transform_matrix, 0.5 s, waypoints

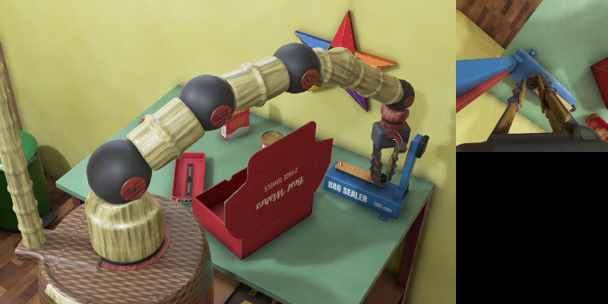R 623 -532 109, -1 1 -100, -42 91 1, 26. Base. Camera -898 -463 1425, 74 19 -64, 24 -97 -1
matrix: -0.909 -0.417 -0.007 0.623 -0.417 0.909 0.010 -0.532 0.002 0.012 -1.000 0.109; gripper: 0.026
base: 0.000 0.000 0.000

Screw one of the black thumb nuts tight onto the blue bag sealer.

matrix: -0.970 -0.241 -0.006 0.623 -0.241 0.970 0.013 -0.532 0.003 0.014 -1.000 0.110; gripper: 0.019
base: 0.000 0.001 0.000
